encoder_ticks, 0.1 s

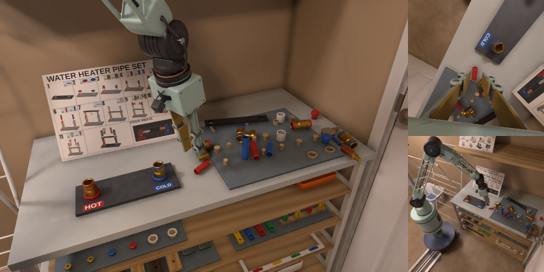R joints 12 31 112 -2 26 11, 770 -159 111, 18 -5 -98, 37 93 2, 37. Torso joints 11. Base. Camera 137 -496 623, 75 35 -55, 40 -92 -4
2182,2403,3319,2027,2349,2178,37,11,0,0,2048

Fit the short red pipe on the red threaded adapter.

2183,2427,3330,2002,2301,2167,37,11,0,0,2048
